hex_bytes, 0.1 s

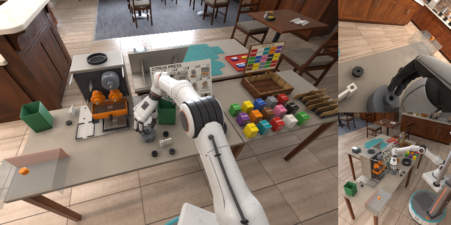R -119 743 552, 0 100 1, -76 1 -65, 35, tips 22 37 177, 33 93 179, 9 95 178, -14 57 93, -30 56 85. Base. Camera 827, 0 74 67, 100 0 0

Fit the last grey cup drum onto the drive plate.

800807816800800800CF280281E8008007E48008007E6800800800800800800800800800800
